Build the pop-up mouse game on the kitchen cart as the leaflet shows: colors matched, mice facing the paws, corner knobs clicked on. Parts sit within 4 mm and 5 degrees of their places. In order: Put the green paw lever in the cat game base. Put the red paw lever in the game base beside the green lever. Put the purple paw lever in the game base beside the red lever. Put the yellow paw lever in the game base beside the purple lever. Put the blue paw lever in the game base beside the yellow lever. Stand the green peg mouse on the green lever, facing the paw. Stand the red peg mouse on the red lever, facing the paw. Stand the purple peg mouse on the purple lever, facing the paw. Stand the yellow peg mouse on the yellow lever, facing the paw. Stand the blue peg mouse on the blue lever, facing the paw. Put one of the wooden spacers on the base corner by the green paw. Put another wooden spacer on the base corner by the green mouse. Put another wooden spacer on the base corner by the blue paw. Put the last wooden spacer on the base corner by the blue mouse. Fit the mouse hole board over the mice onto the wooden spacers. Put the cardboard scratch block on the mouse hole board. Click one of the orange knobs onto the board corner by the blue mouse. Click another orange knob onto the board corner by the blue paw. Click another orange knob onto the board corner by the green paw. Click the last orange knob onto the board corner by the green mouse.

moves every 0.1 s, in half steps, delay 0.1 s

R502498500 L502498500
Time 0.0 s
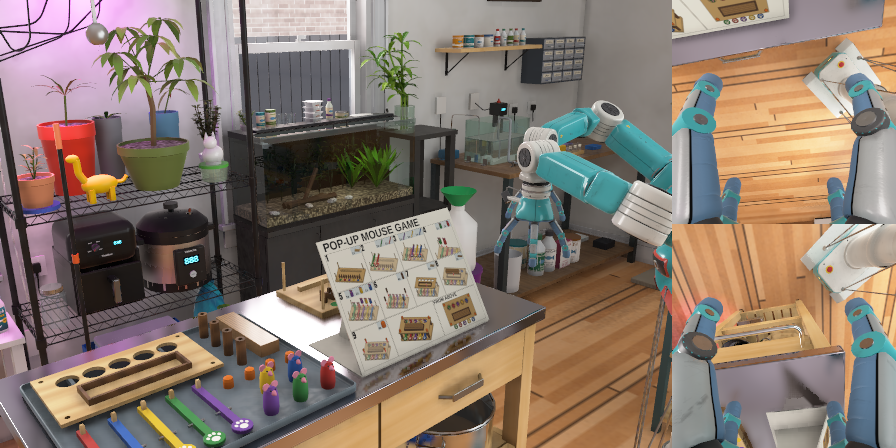C517 R639630681500600499475499403126t500427623i572500623m500572623r428500623e696572725 L609623586500600500525500597126t500573623i573500623m500427623r427500623e640583522

R502492500 L502492500
R502480500e496496504 L502482500e494500501
R502466500e495486509 L504466500e490494499
R502456500e497474508 L504456500e492482501
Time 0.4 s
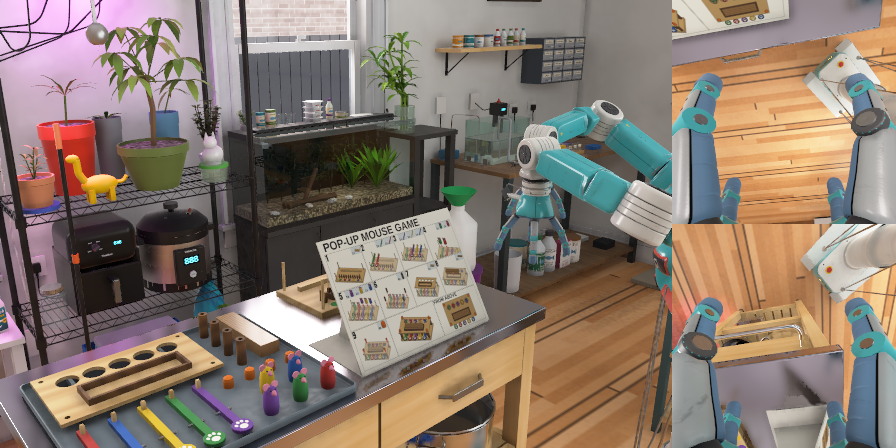C517 R639626681500600499475499403126t500427623i572500623m500572623r428500623e696570725 L609619586500600501525500597126t500573623i573500623m500427623r427500623e639582522

R504448498e498470504 L502446500e494474505
R502448498e498470504 L502448500e496472504
R502454500e498470504 L502456500e496470502
R502456500e498468504 L502456500e496470502
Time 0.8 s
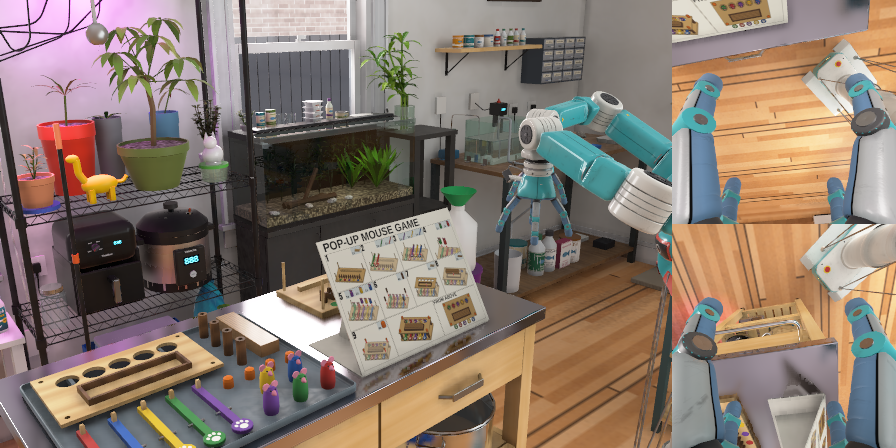C517 R639616681500600499475499403126t500427623i572500623m500572623r428500623e695563726 L609608586500600500525500597126t500573623i573500623m500427623r427500623e638576523

R502456500e498468502 L502456500e498468502
R502460500e498470502 L502458500e498470500
R502462500e496472504 L502462498e496472500
R502458498e496470504 L502458498e496470500
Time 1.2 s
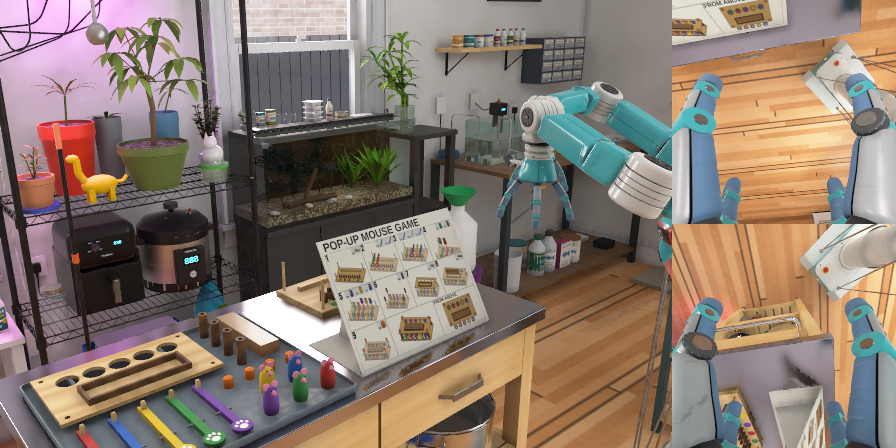C517 R639607681500600500475500403126t500427623i572500623m500572623r428500623e695556727 L609599586500600500525500597126t500573623i573500623m500427623r427500623e637569523

R502456498e496470504 L502456500e496468502
R502460500e496472504 L502462500e496472502
R502472500e495480507 L502472500e496480500
Re495496507 Le496496500
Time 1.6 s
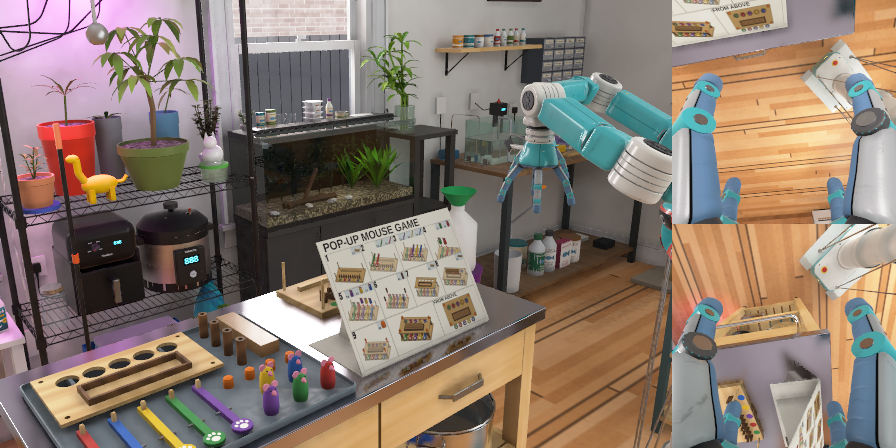C517 R639599681500600500475500403126t500427623i572500623m500572623r428500623e694550728 L609592586500600500525500597126t500573623i573500623m500427623r427500623e636563523

hold
hold
hold
hold
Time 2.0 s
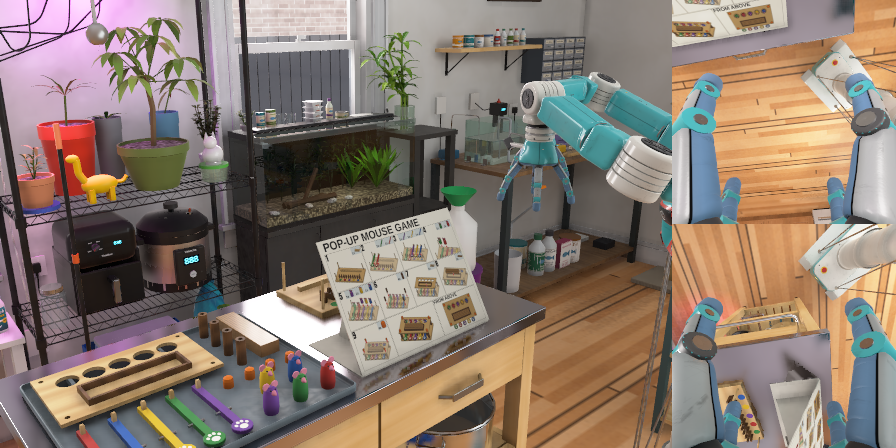C517 R639599681500600500475500403126t500427623i572500623m500572623r428500623e693551728 L609592586500600500525500597126t500573623i573500623m500427623r427500623e636563524

E498500
E483502
E456504
E422508
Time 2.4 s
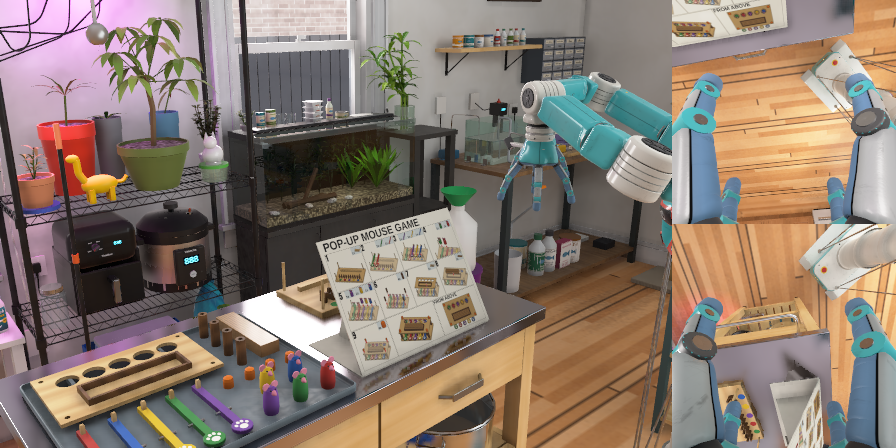C517 R639599681500600500475500403126t500427623i572500623m500572623r428500623e693551728 L609592586500600500525500597126t500573623i573500623m500427623r427500623e636563524

E392511
E372513
E365513
E372512
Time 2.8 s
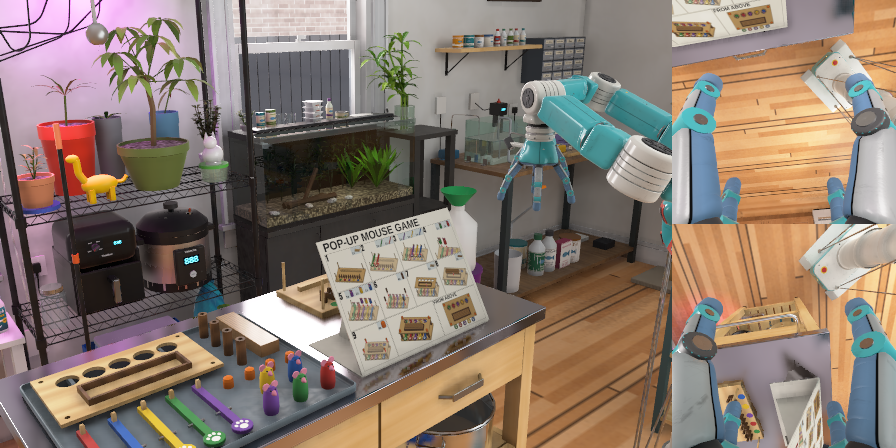C517 R639599681500600500475500403126t500427623i572500623m500572623r428500623e693551728 L609592586500600500525500597126t500573623i573500623m500427623r427500623e636563524

E392510
E424507
hold
hold
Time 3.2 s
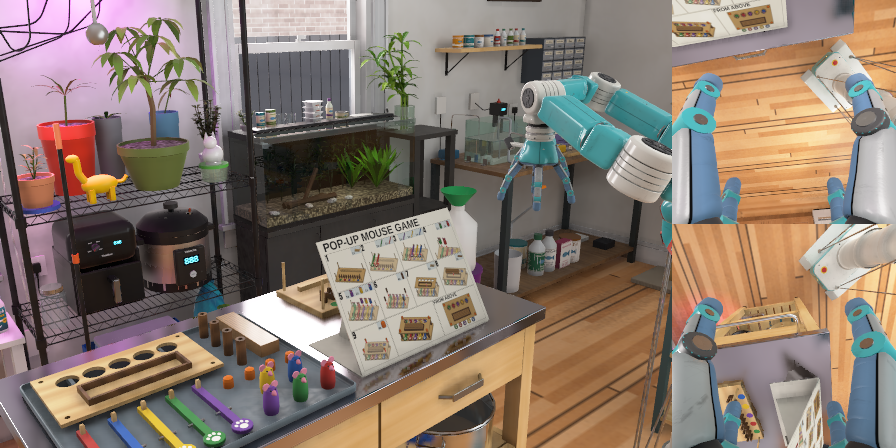C517 R639599681500600500475500403126t500427623i572500623m500572623r428500623e693551728 L609592586500600500525500597126t500573623i573500623m500427623r427500623e636563524

hold
hold
hold
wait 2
R486496479500496500500t500507500i493500500m500493500r507500500
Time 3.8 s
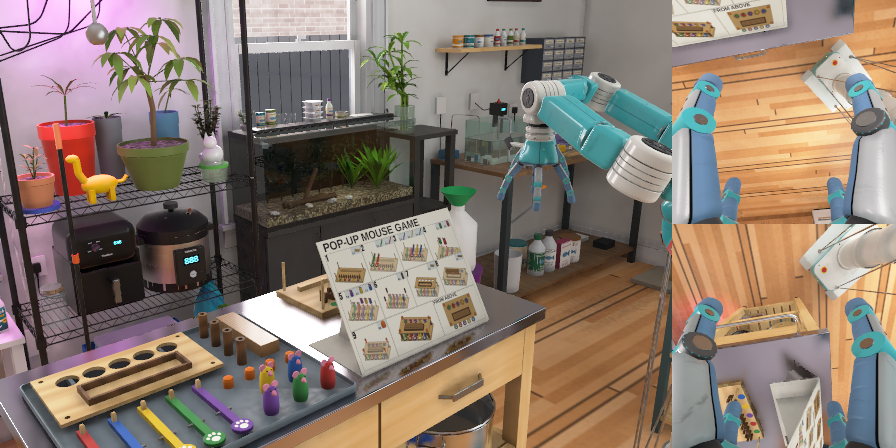C517 R639599681500600500475500403126t500427623i572500623m500572623r428500623e693551728 L609592586500600500525500597126t500573623i573500623m500427623r427500623e636563524

R469496457500488500500t500512500i488500500m500488500r512500500
R454498437500480500500t500511500i489500500m500489500r511500500
R445498428500474500500t500509499i490500499m500490499r510500499
R443498423499470502500t500506500i490500500m500490500r510500500
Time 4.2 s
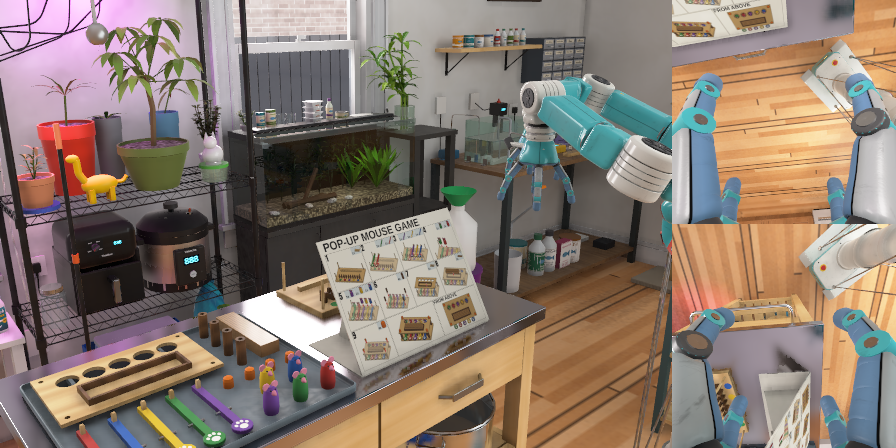C517 R629599669501600499489500401106t500440623i559500624m500559624r441500624e683552716 L609592586500600500525500597126t500573623i573500623m500427623r427500623e636563524

R441498422501468503500t500505500i489500500m500489500r511500500
R441496422501470503500t500505500i488500500m500488500r512500500
R444496426500472500500t500506500i489500500m500489500r511500500
R452498437500478500500t500508500i489500500m500489500r511500500
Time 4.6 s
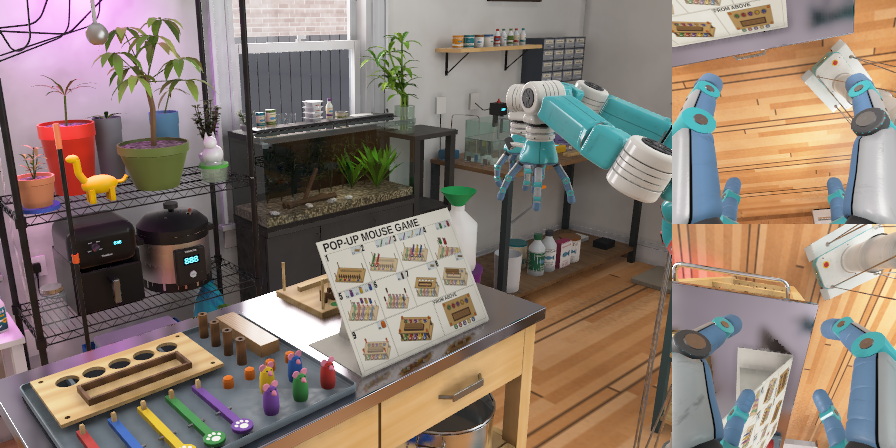C517 R616599652501600500512499401086t500447623i546500623m500546623r454500623e672555696 L609592586500600500525500597126t500573623i573500623m500427623r427500623e636563524

R464498452499486502500t500508500i490500500m500490500r510500500
R483496473t500509500i495500500m500495500r505500500
Rt500508500i496500500m500496500r504500500
Rt500503500
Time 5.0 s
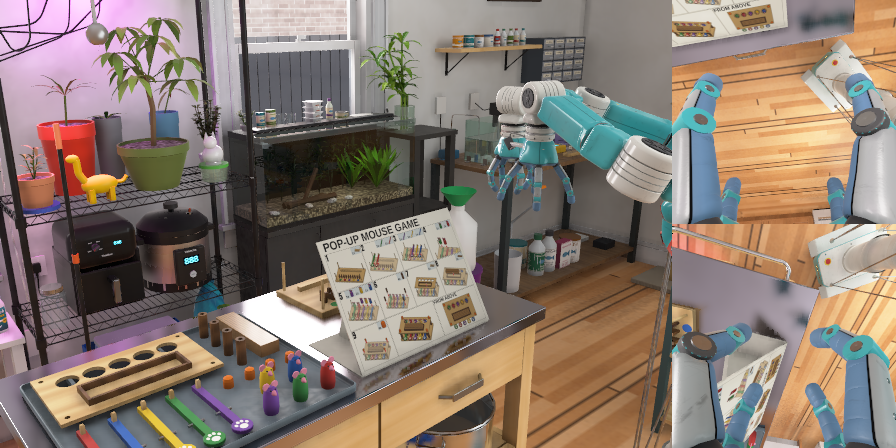C517 R611599645500600499519499402067t500457623i538500623m500538623r462500623e670557685 L609592586500600500525500597126t500573623i573500623m500427623r427500623e636563524

Rt500507499i487500497m500487497r513500497
Rt500503500i499500500m500499500r501500500
Rt500508499i491500498m500491498r509500498
R503496499t500502500i505500501m500505501r495500501
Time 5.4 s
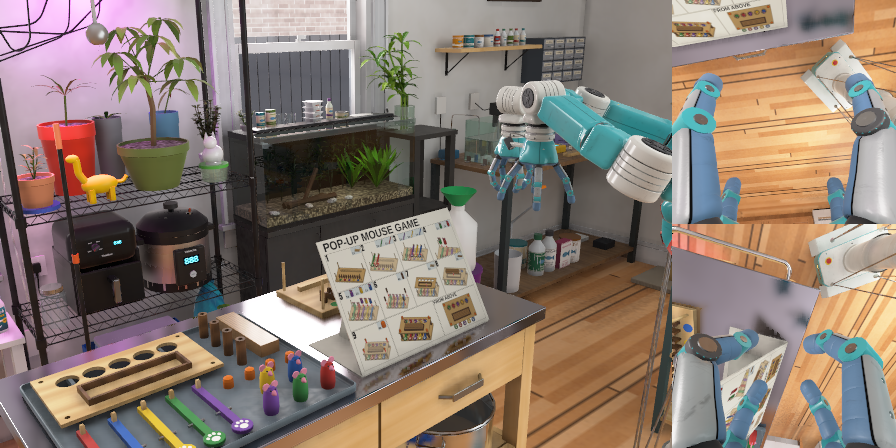C517 R611599645500600499519499402056t500463623i532500623m500532623r468500623e670557686 L609592586500600500525500597126t500573623i573500623m500427623r427500623e636563524

R503494499
hold
hold
hold
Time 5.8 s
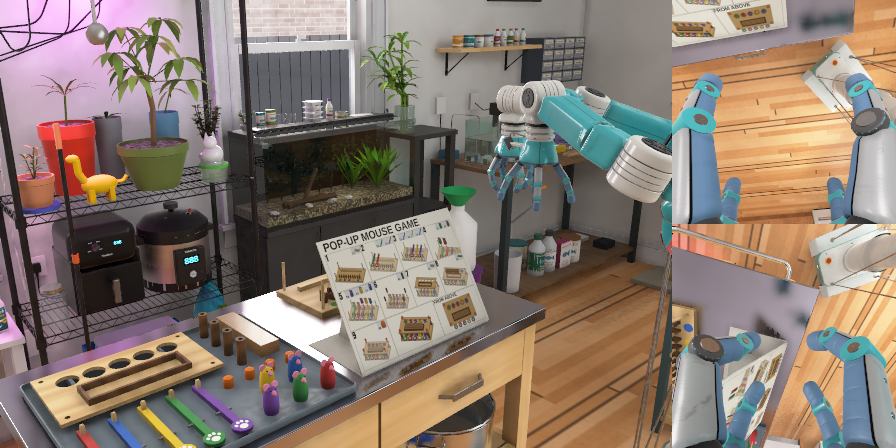C517 R611599645500600499518499402058t500464623i536500623m500536623r464500623e670557686 L609592586500600500525500597126t500573623i573500623m500427623r427500623e636563524

hold
E506500
E523501
E550501
E580502
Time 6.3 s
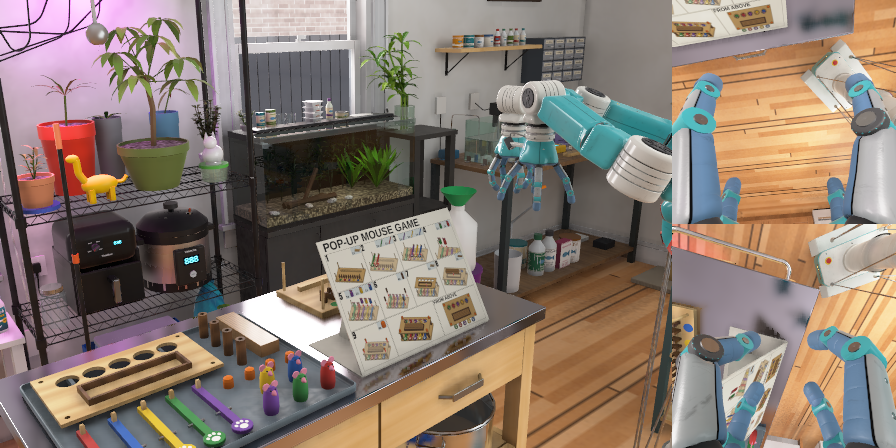C517 R611599645500600499518499402058t500464623i536500623m500536623r464500623e670557686 L609592586500600500525500597126t500573623i573500623m500427623r427500623e636563524

E608502
E632503
E649503
E659503
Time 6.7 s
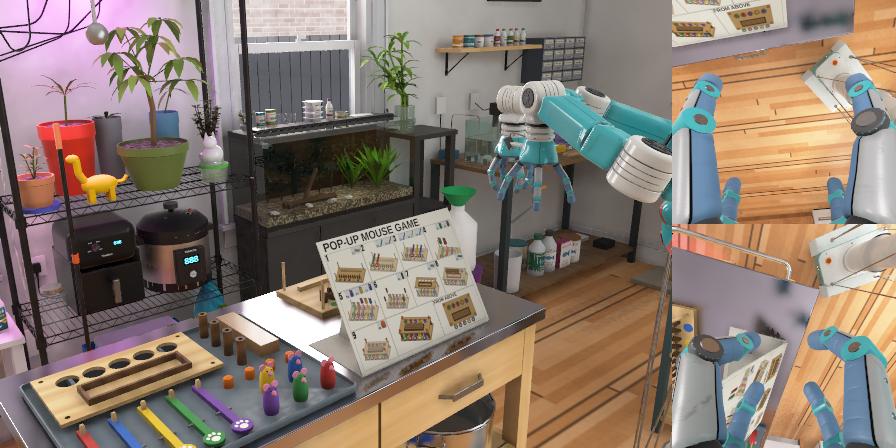C517 R611599645500600499518499402058t500464623i536500623m500536623r464500623e670557686 L609592586500600500525500597126t500573623i573500623m500427623r427500623e636563524

E660503
E654503
E641503
E621503
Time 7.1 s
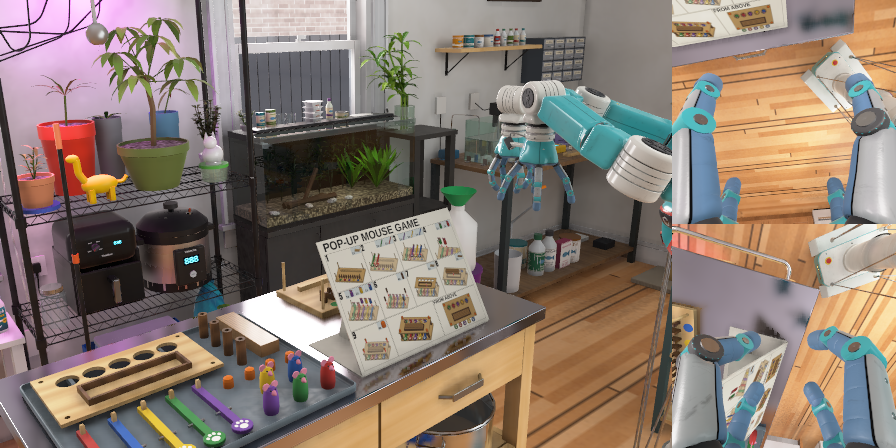C517 R611599645500600499518499402058t500464623i536500623m500536623r464500623e670557686 L609592586500600500525500597126t500573623i573500623m500427623r427500623e636563524

E595502
E563502
hold
hold
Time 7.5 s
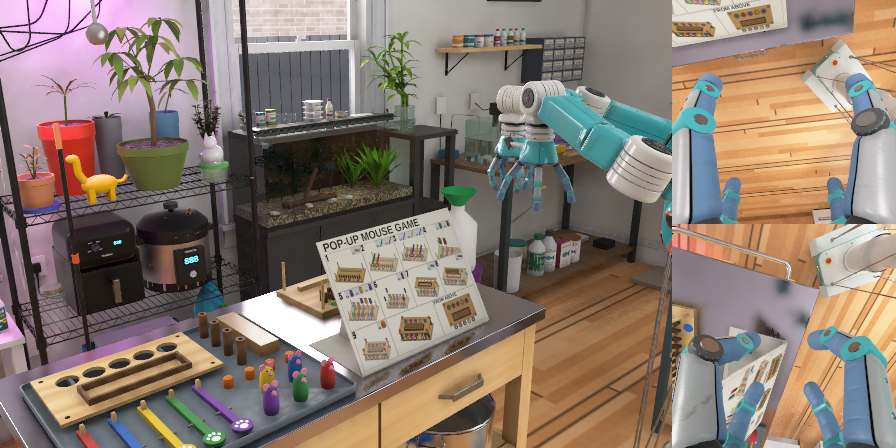C517 R611599645500600499518499402058t500464623i536500623m500536623r464500623e670557686 L609592586500600500525500597126t500573623i573500623m500427623r427500623e636563524

hold
hold
hold
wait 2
B500500498
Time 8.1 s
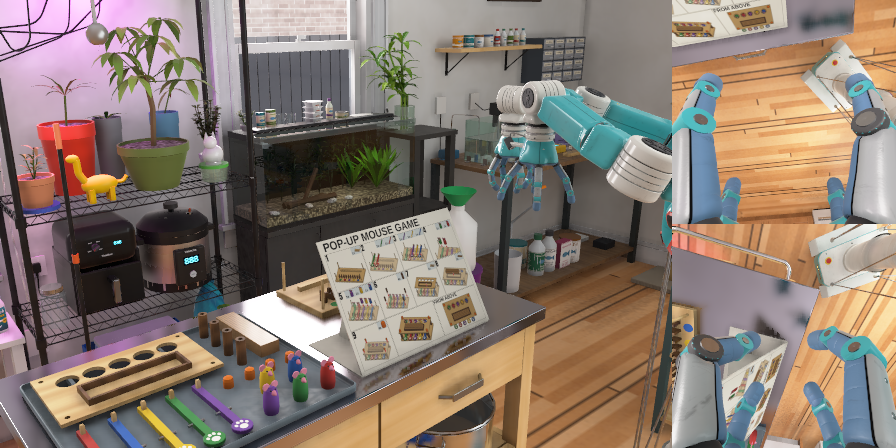C517 R611599645500600499518499402058t500464623i536500623m500536623r464500623e670557686 L609592586500600500525500597126t500573623i573500623m500427623r427500623e636563524

B500500493
B500500483
B500500473
R505496503 L503496502 B500499465
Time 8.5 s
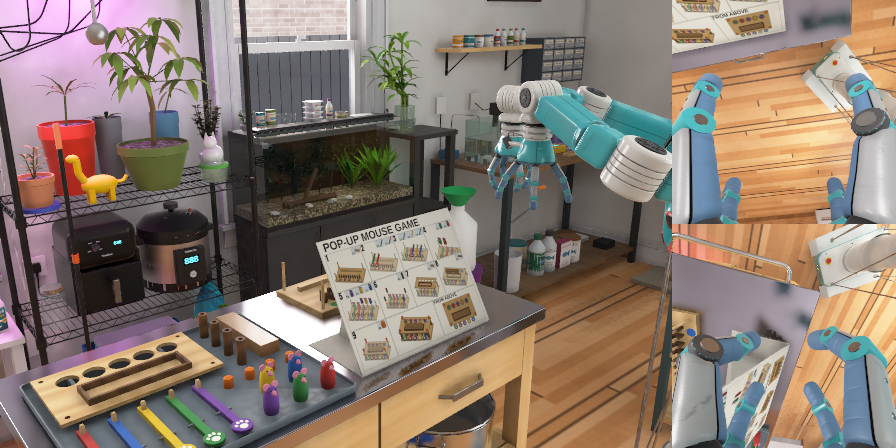C517 R612599650500600499514499401058t500464623i536500623m500536623r464500623e673557688 L608592591500600500529500596126t500573623i573500623m500427623r427500623e632563527

B500497459
L501498503 B500496451
B500494444
B500492439
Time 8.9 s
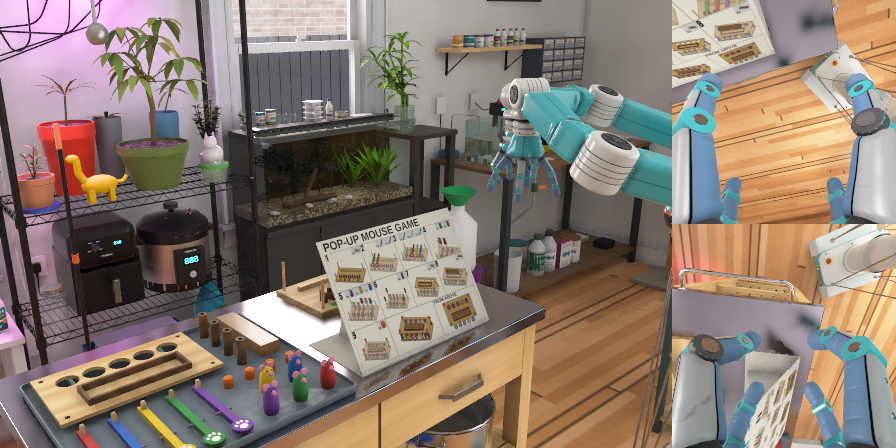C517 R619599666500600499499499400058t500464623i536500623m500536623r464500623e685557695 L606592609500600500543500590126t500573623i573500623m500427623r427500623e620563542

R501498503 B500490435
B500488431
B499485431
B498482430
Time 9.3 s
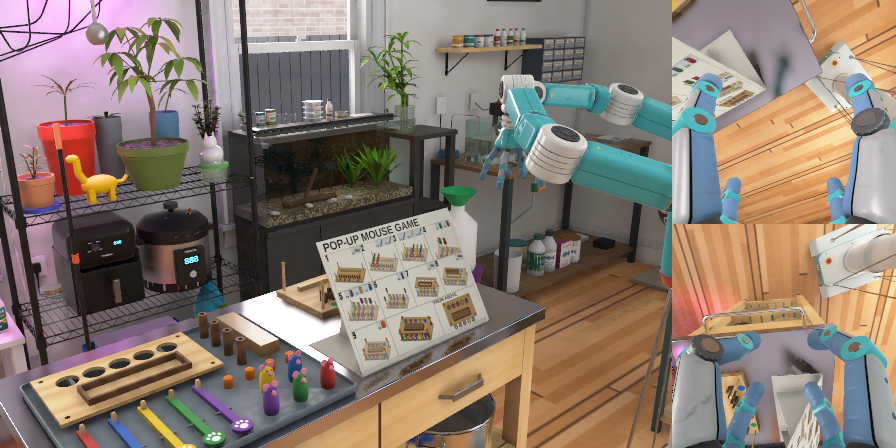C517 R633599689500600499477499403058t500464623i536500623m500536623r464500623e703557702 L607592636500600500562500579126t500573623i573500623m500427623r427500623e606563568

L502498500 B497479428
B497476428
R502498500 B497473425
B497470428
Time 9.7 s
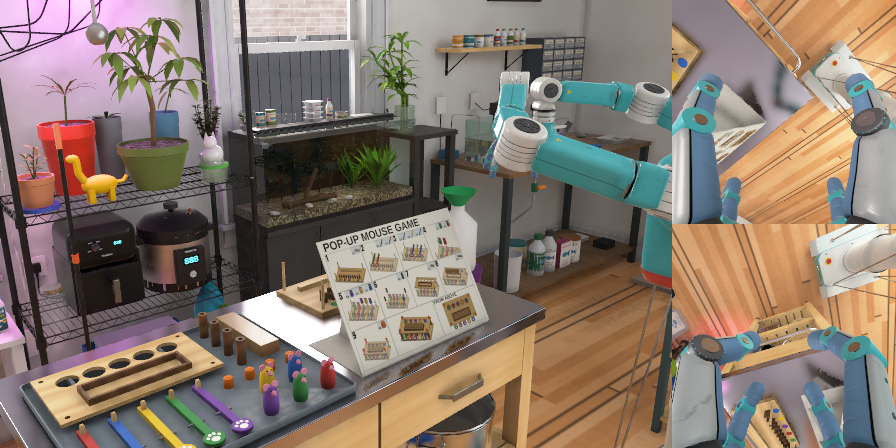C517 R653599709499600499455499411058t500464623i536500623m500536623r464500623e724557706 L615592664500600500579500562126t500573623i573500623m500427623r427500623e598563598

B497467433
L501496496 B497464437
B498461439
B499459437
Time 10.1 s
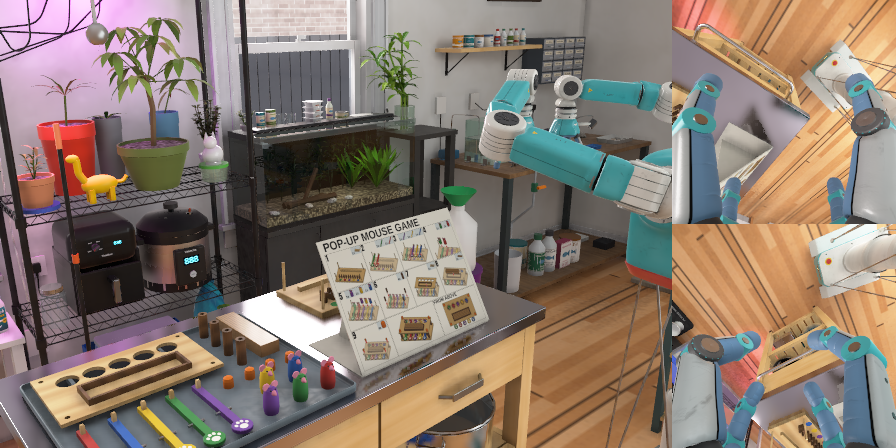C517 R672599721499600499438499421058t500464623i536500623m500536623r464500623e742557704 L626591684500600501589500545126t500573623i573500623m500427623r427500623e597563623

B501457442
B503455447
B505453458
R501498502 B506450480
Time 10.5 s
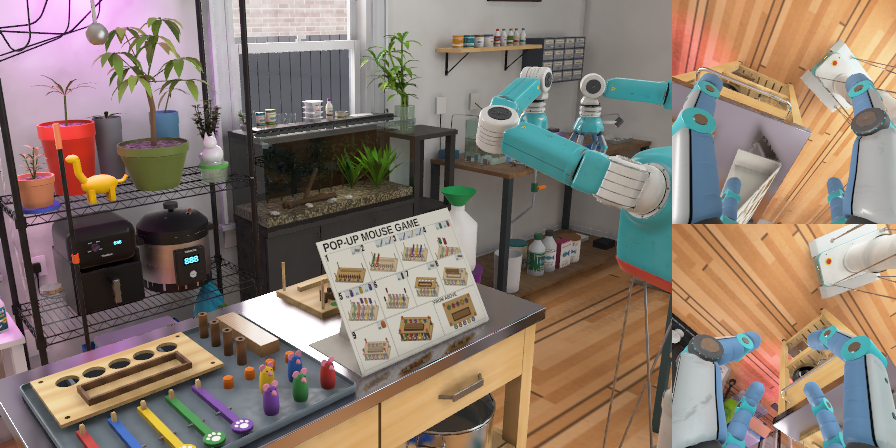C517 R693599730499600499425499434058t500464623i536500623m500536623r464500623e757557699 L641592701500600500596500528126t500573623i573500623m500427623r427500623e600563646

L496498497 B506449494
R495494491 B505448499
R500494491502500499500
hold
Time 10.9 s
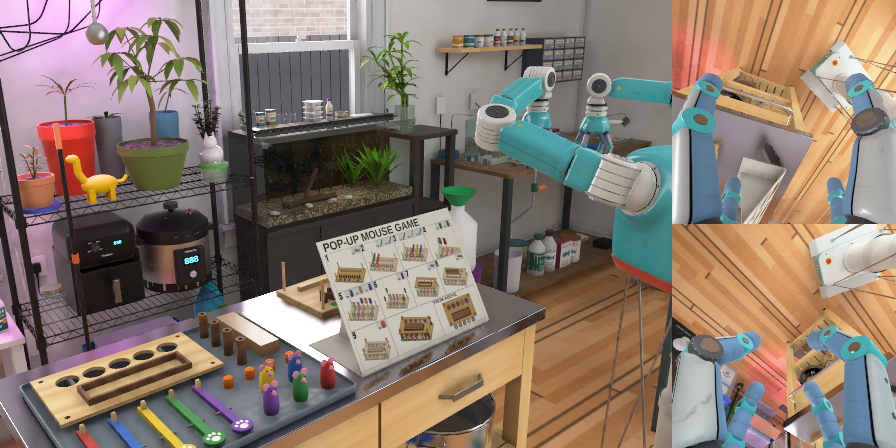C517 R694598731499600500424499436058t500464623i536500623m500536623r464500623e758557699 L642591703500600500597500526126t500573623i573500623m500427623r427500623e600563649

hold
hold
hold
hold
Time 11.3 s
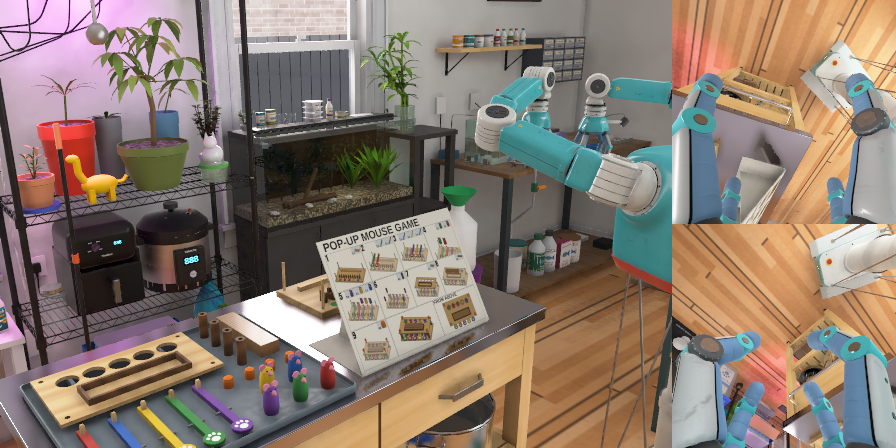C517 R693599730500600500424500435058t500464623i536500623m500536623r464500623e758557700 L641592703500600500596500527126t500573623i573500623m500427623r427500623e600563648

hold
hold
hold
hold
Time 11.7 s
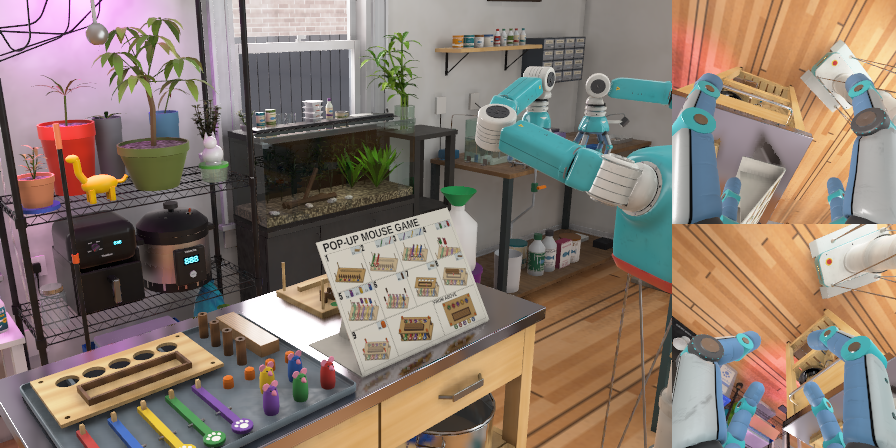C517 R693599731500600500424500435058t500464623i536500623m500536623r464500623e758557700 L641592703500600500596500527126t500573623i573500623m500427623r427500623e600563648

B500500500
B503500501
B509500506
B516500511
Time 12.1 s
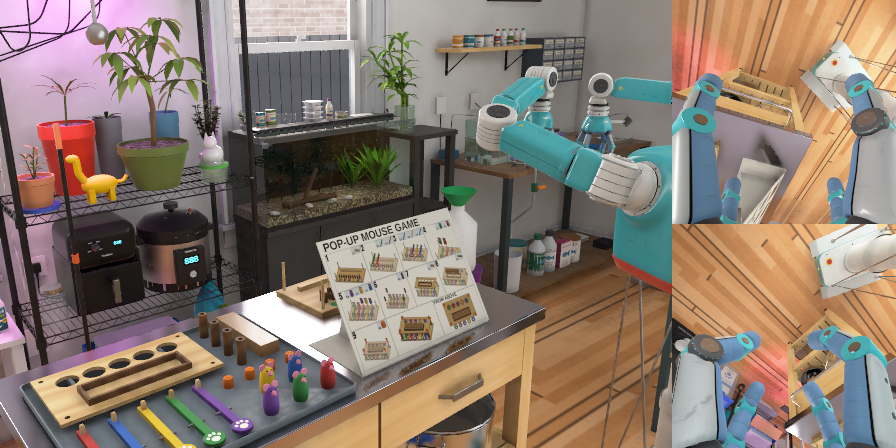C517 R695598731499600500423500436058t500464623i536500623m500536623r464500623e759557700 L643591704500600501597500525126t500573623i573500623m500427623r427500623e600563651

B521500512
B526500514
B530500516
B534501519
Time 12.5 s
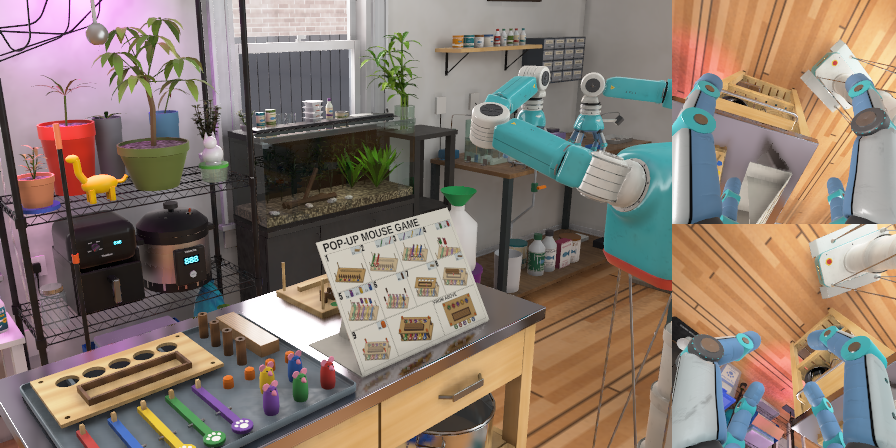C517 R692599742500600500423500436058t500464623i536500623m500536623r464500623e756557710 L639592715500600500597500526126t500573623i573500623m500427623r427500623e598563661

B538502521
B543502520
B547503517
B550504517
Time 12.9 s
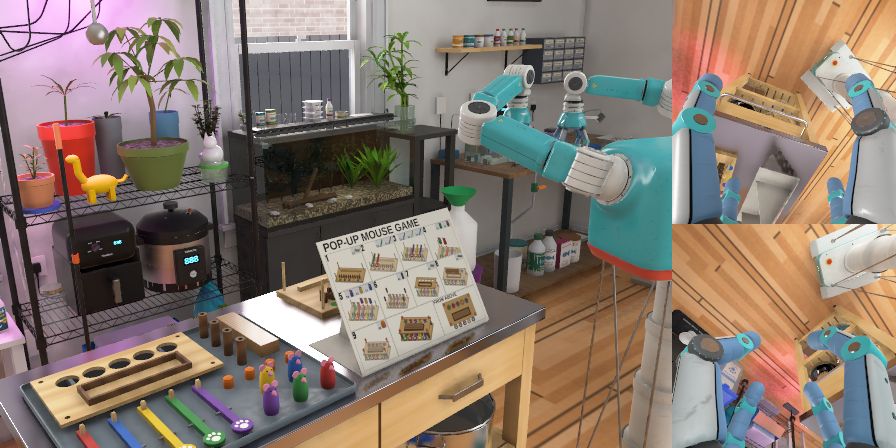C517 R682599759500600500426500433058t500464623i536500623m500536623r464500623e747557730 L631592730500600500596500530126t500573623i573500623m500427623r427500623e591563674

B555505513
B559505508
B562505505
B563505503
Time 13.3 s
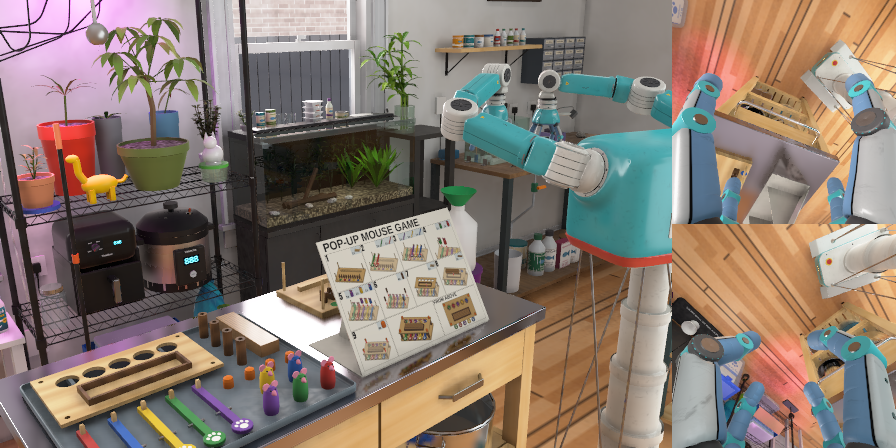C517 R667599782500600500430500429058t500464623i536500623m500536623r464500623e734557756 L618592750500600500594500535126t500573623i573500623m500427623r427500623e582563691

B566506502
B569506500
B570505495
B572505493
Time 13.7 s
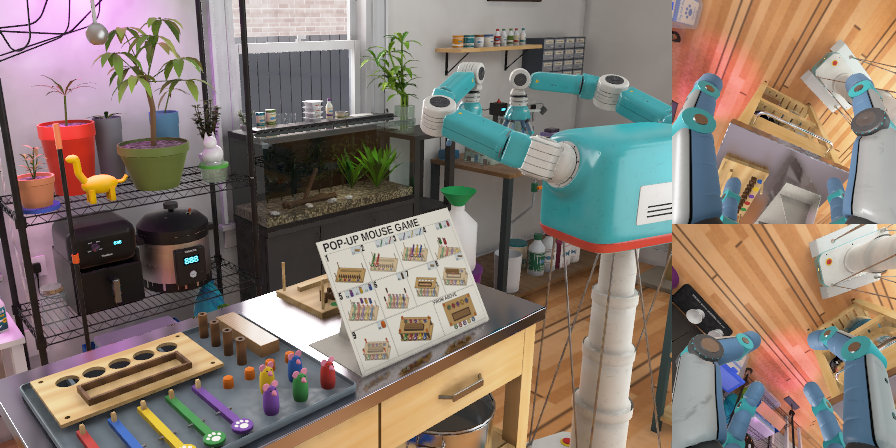C517 R650599807500600500434500425058t500464623i536500623m500536623r464500623e718557786 L603592773500600501592500540126t500573623i573500623m500427623r427500623e569563713

B572504495
B572504493
B571503494
B572503495
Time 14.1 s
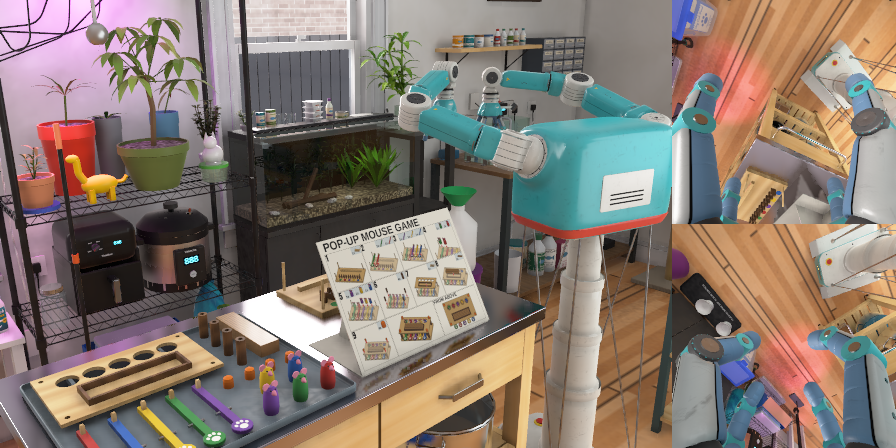C517 R633599835500600500436500423058t500464623i536500623m500536623r464500623e702557816 L587592799500600500590500543126t500573623i573500623m500427623r427500623e555563738

B571503497
B571502497
B569502496
B568502498
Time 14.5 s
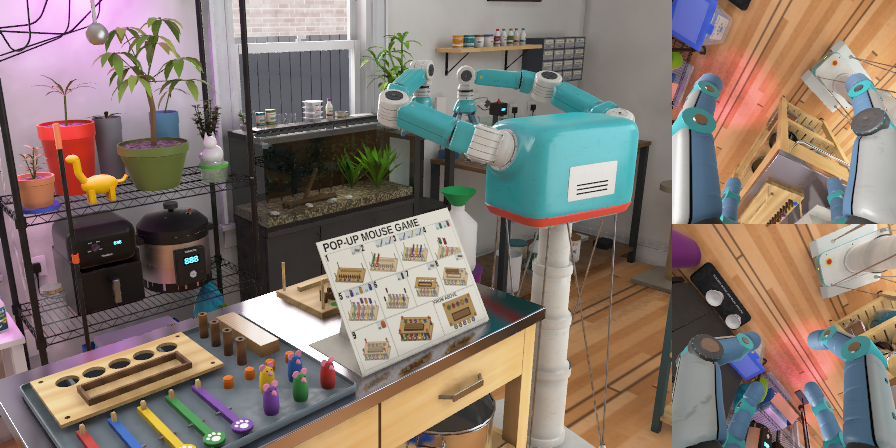C517 R615599863500600500439500421058t500464623i536500623m500536623r464500623e685557845 L570592825500600500589500546126t500573623i573500623m500427623r427500623e541563763

B565502499
B563502498
B561502497
B558502497
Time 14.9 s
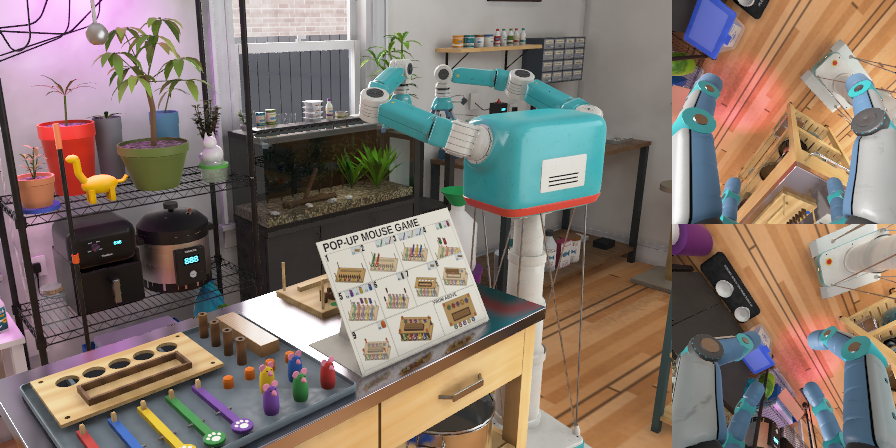C517 R598599886500600500442500419058t500464623i536500623m500536623r464500623e668557871 L554592847500600500587500549126t500573623i573500623m500427623r427500623e527563784

B554501497
B550501496
B547501497
B543501497
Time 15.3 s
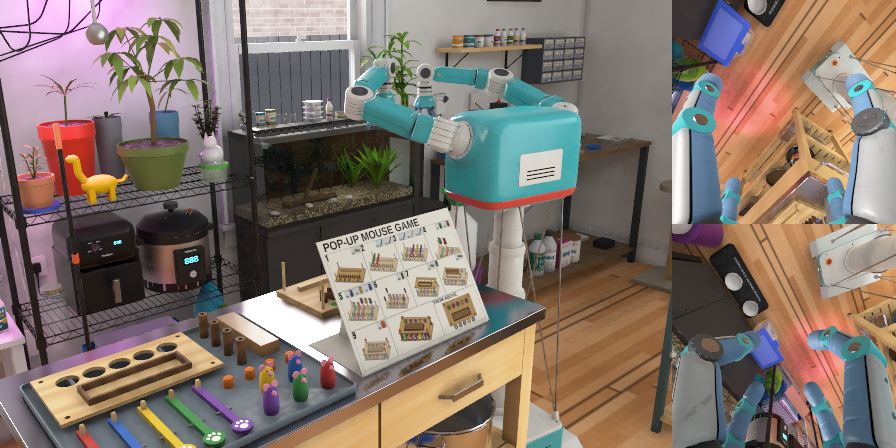C517 R584599904500600500444500417058t500464623i536500623m500536623r464500623e655557891 L541592864500600500586500551126t500573623i573500623m500427623r427500623e516563800

B538501496
B534501495
B529501494
B524502493
